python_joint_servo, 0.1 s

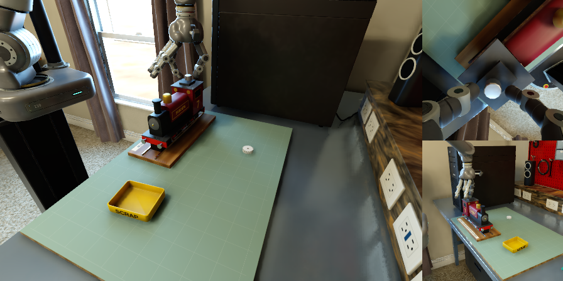R joints -48 19 -6 101 -17 70 149, 443 356 218, 0 0 -100, -60 -80 0, 35, tips 0 -30 176, 30 124 157, 0 28 178, -30 125 157. Torso joints 773. Base. Camera 938 -273 456, -44 71 -55, 84 54 2
arm.servo_j([-0.837, 0.338, -0.105, 1.767, -0.300, 1.223, 2.601])
arm.gripper.move(0.035)
arm.move_thumb(0.000, -0.030, 0.176)
arm.move_index(0.030, 0.124, 0.157)
arm.move_middle(0.000, 0.028, 0.178)
arm.move_ring(-0.030, 0.125, 0.157)
torso.move(0.773)
base.move(0.000, 0.000, 0.000)

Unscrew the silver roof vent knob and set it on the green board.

arm.servo_j([-0.843, 0.339, -0.112, 1.766, -0.299, 1.224, 2.645])
arm.move_thumb(0.000, -0.031, 0.176)
arm.move_ring(-0.030, 0.124, 0.158)
